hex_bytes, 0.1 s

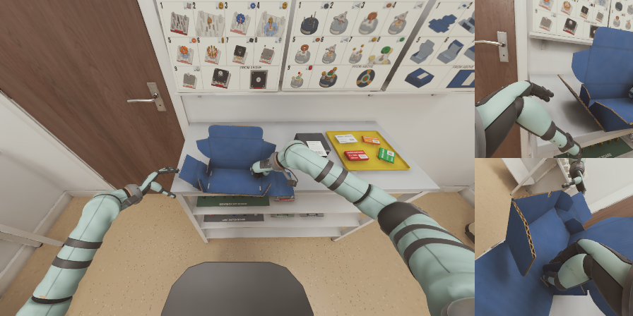R 83 534 364, -1 97 23, -99 -4 11, 0, tips 15 32 104, 17 42 104, 3 41 103. L -228 497 306, 79 59 18, 10 16 -98, 81, tips 13 11 103, 17 -89 104, 4 -89 105. Base. Head 0 45. Camera 549, 0 76 65, 100 0 0

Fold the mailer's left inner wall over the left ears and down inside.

800800800800800800FFF80080080080080080080080080084D8148608037AF80D000800800800800800800800800800800800800800800
